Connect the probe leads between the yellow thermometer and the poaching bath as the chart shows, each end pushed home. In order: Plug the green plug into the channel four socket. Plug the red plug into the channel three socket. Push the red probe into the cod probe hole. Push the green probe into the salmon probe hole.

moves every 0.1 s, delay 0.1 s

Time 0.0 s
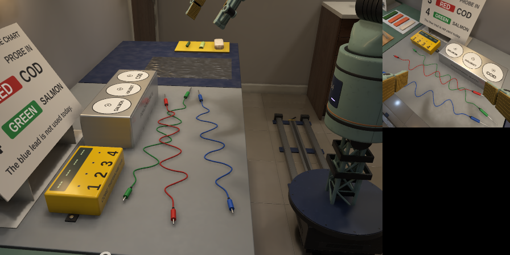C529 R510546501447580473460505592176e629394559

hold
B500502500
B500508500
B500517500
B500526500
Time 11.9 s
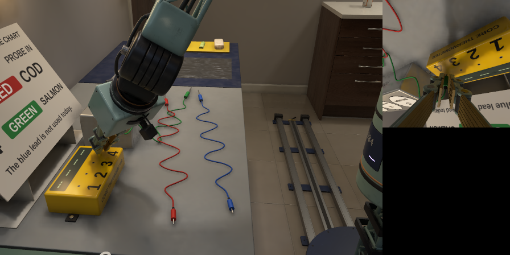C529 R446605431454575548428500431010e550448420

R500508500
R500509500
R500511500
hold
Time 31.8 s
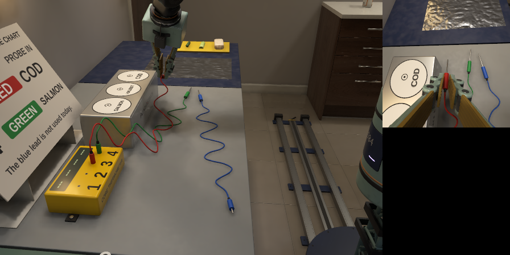C529 R477592535490589545595522479012e560426486

R495478502483509507500
R494477502483509507500
R493478503483509507500
R492478503483509507500
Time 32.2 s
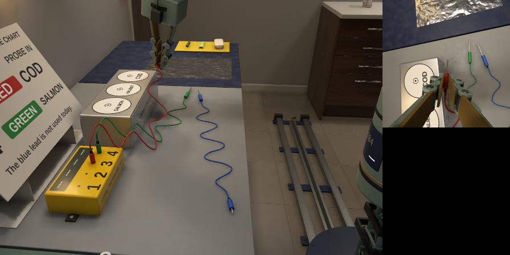C529 R475582535486596526589524461012e570419495

R490478503482508508500
R489479503483508509500
R489479505483507509500
R488480505483507510500
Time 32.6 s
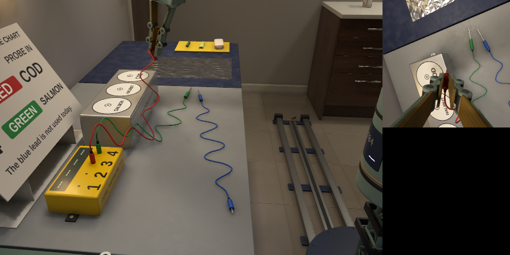C529 R470573537477597506580523445012e577416503

R486480506483507510500
R484481506483507510500
R482483507482506510500
R480486508482506510500
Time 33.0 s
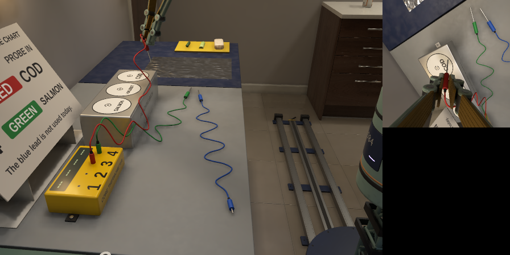C529 R464565539464592486571518432012e580416512

R478490509482505510500
R478498509482505510500
R478505510483505509500
R481514508485504507500
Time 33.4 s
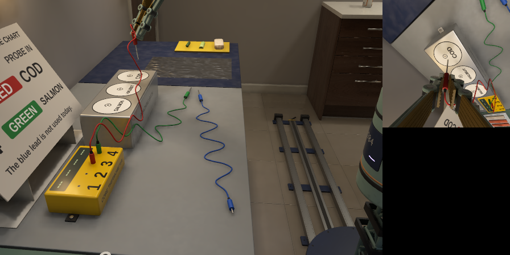C529 R455563543452582468564507423012e577422523

R484522506487503505500
R490525504492502503500
R495522502496501501500
R499512500
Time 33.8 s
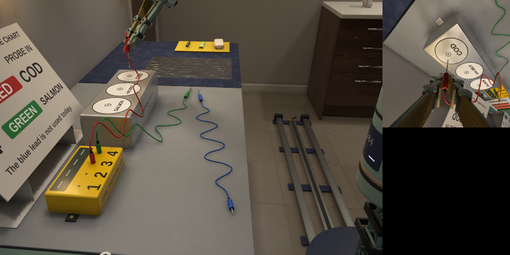C529 R450572545449576459562500421012e570432532

hold
hold
hold
R499501500500500500500
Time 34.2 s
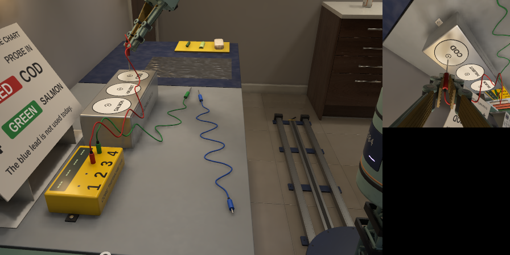C529 R450573545449576460561500421012e570432532

hold
hold
R500504500
R500508500
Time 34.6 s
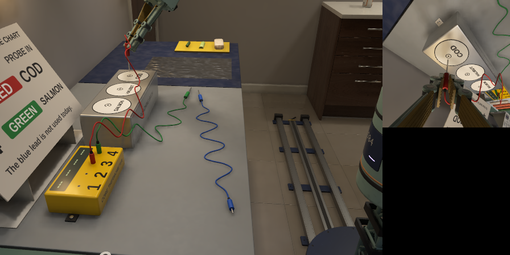C529 R450574545449576460561500421012e570432532

R499509500
R500508500
R500507500
R500508499
